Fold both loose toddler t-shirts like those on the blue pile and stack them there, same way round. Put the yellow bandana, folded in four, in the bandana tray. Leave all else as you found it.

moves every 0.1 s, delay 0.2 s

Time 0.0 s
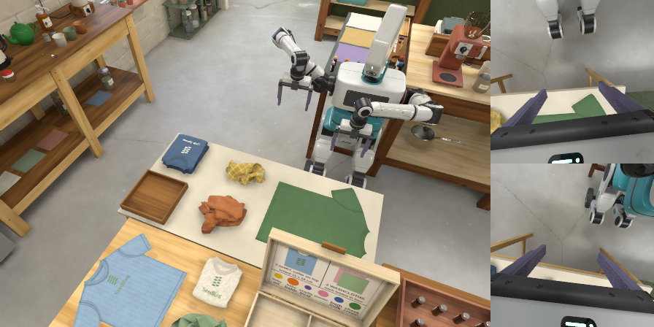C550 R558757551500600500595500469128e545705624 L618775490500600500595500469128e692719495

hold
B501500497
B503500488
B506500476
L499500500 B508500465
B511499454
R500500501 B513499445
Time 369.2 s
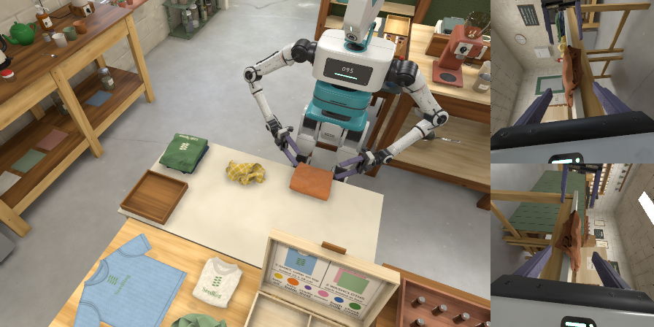C550 R567809508546506411497400491100e508752614 L615809489405506468504600508100e733758536

L500500500500500500500
hold
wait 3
L500501499
hold
hold
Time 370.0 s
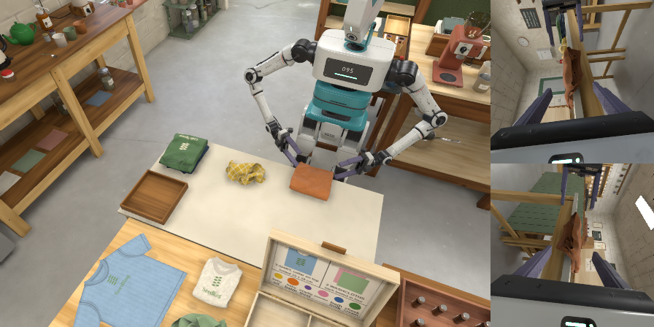C550 R568810508547505412497400493100e509754613 L614810490405505469503600507100e732759535

hold
R501501497500499500492 L496501499500500500492
R502502493 L492502497e495503492
R504504489 L488504495e492505488
R505505486 L486505494e490506488
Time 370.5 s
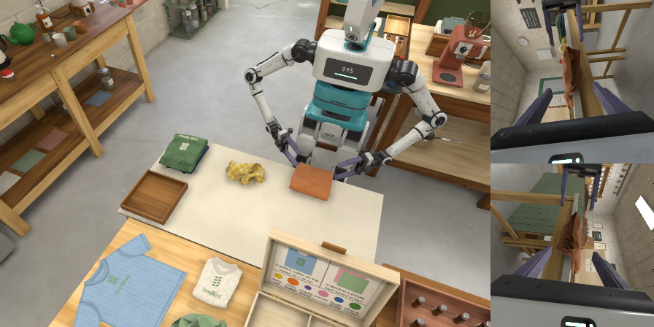C550 R568810507548505412497400493100e509754613 L613810489405505469503600507100e731760535

R505505485 L484505494e489507488
R506504484 L484504493e488507488
R506503484 L484503493e488506488
R506501484 L484502493e488505487
R506501484 L484502493e488505487
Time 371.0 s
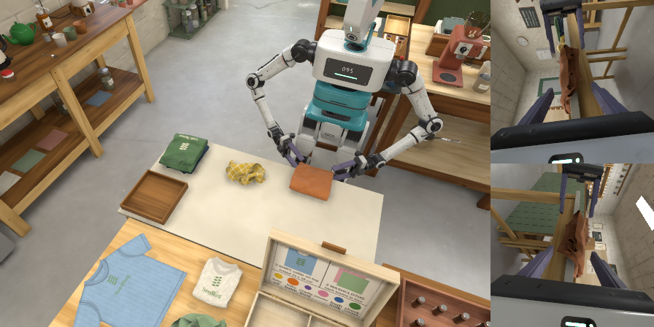C550 R571813500548505412497400493092e512758607 L606813486405505469503600507092e725763528

R506501484 L484501493e489504488
R505500487 L487500495e491503490
R503501491 L491500496e494501493
R502501495
hold
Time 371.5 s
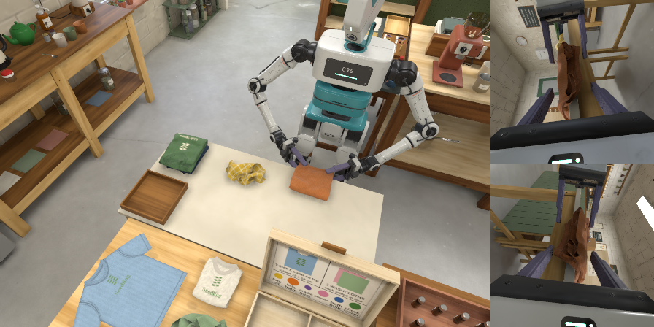C550 R574813491548505412497400493092e514762602 L597813482405505469503600507092e719766522

L500500500
hold
R500499501
R500497501 L500498500
R500496501 L500495501e503497497
R501494502 L501493503e505495496
R501492504 L502492504e506495498
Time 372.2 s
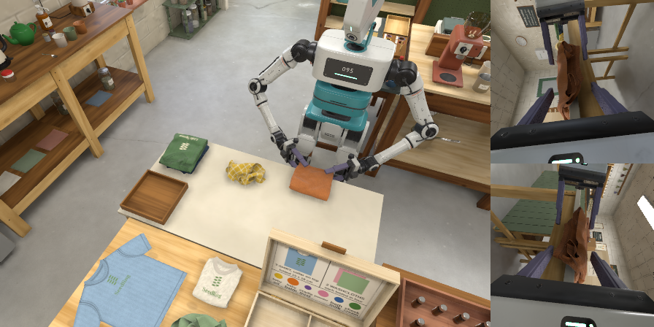C550 R575813491548505412497400493092e515762601 L596813482405505469503600507092e719766521

R502491505 L502492505
R503491505 L502492505
R502492505 L502492505
R502492505 L503492505
R502491505 L503491505
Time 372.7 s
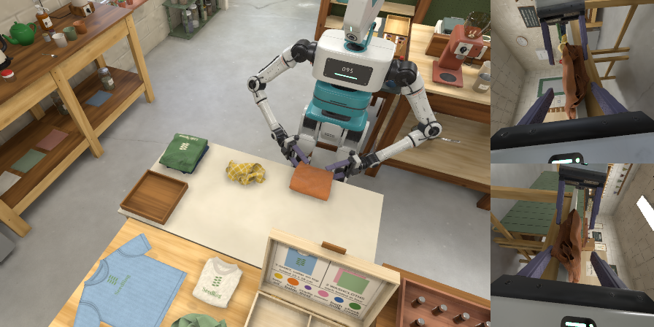C550 R576809493548505412497400493092e513761605 L597809484405505469503600507092e722764520

R502491504 L501490504
R500492501 L500492501
R499492497 L499493497
R498494495 L498495495
R498498496 L498497495
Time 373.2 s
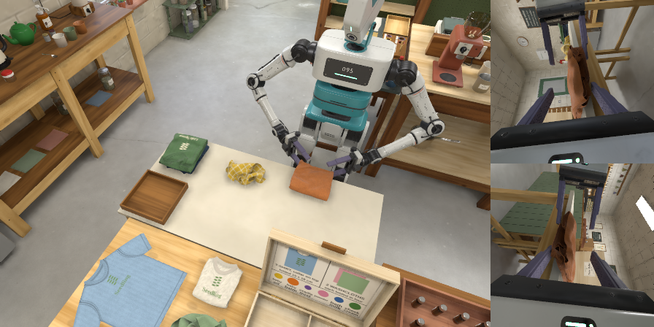C550 R576804495548505412497400493092e512759608 L598804486405505469503600507092e725762522

R499500498
R500500499
L500500500
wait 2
R500502500500500500460 L500503500500500500460
R500505500500500500460 L500505500500500500460
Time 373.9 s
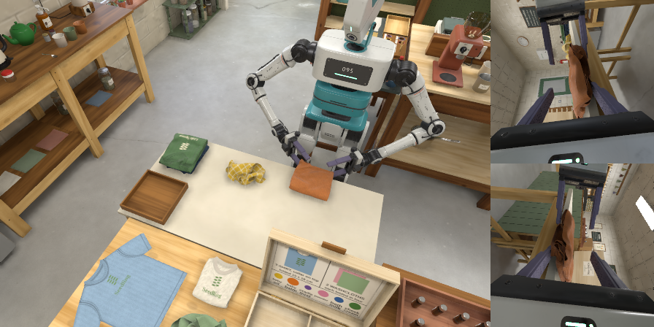C550 R576803493548505412497400493092e512758607 L597802484405505469503600507092e725762521

R500507500500500500460 L500506500500500500460
R500507500500500500460 L500507500
R500506500 L500507500
R500506500 L500506500500500500473
hold
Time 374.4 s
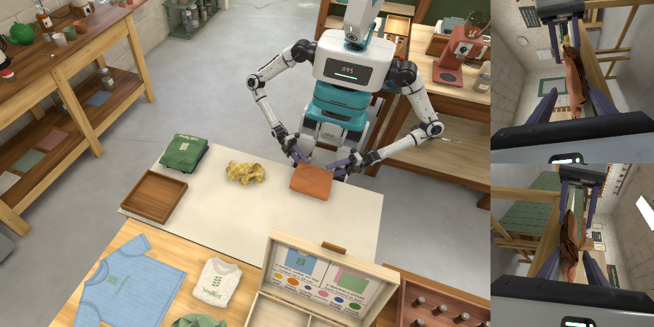C550 R576806493548505412497400493051e512759606 L598806484405505469503600507063e724762521

hold
hold
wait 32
R500501500500500500495 L500501500500500500495
R500502500
R500502500 L500502500
